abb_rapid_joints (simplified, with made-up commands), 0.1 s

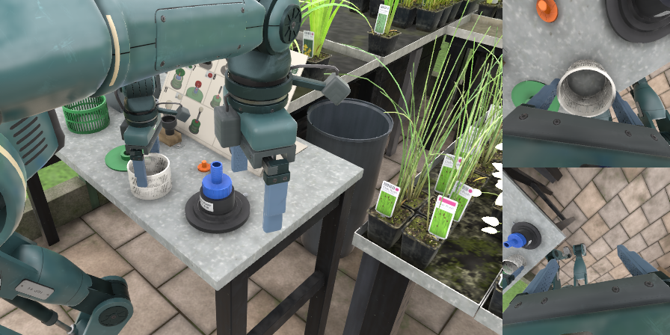R joints -20 136 32 108 -48 81 -144, 397 -273 1077, 0 0 -100, 0 -100 0, 110. L joints 100 45 -115 134 -98 72 -116, 304 151 837, 0 0 -100, -42 -91 0, 92. Torso joints 333. Base. Camera 249 -663 1409, 28 76 -58, 94 -33 2
T_ROB_R: MoveAbsJ [-20.5,136.0,32.5,107.9,-48.2,81.1,-144.0], v10, fine, tool0;
T_ROB_R: g_MoveTo 110.0;
T_ROB_L: MoveAbsJ [99.5,45.2,-114.8,134.4,-97.8,72.5,-115.6], v10, fine, tool0;
T_ROB_L: g_MoveTo 92.0;
Set_torso [333.1];
Set_base [0.0,0.0,0.0];

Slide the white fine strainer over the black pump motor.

T_ROB_R: MoveAbsJ [-20.5,136.0,32.4,107.9,-48.3,81.0,-144.0], v10, fine, tool0;
T_ROB_L: MoveAbsJ [104.4,45.2,-110.4,134.3,-89.6,75.7,-115.8], v300, fine, tool0;
T_ROB_L: g_MoveTo 90.0;
Set_base [-0.1,0.1,0.0];
